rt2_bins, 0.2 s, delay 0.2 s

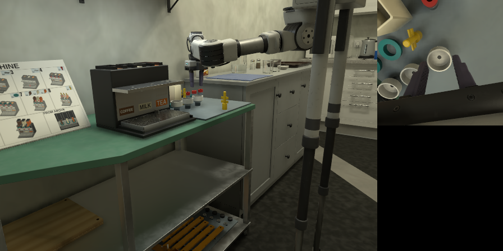R 728 29 916, 4 -3 -100, -34 -94 1, 42. Base. Camera -147 1172 1103, 61 -74 -27, -78 -63 -3

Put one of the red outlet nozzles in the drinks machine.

0 154 119 123 129 131 126 157 128 128 128
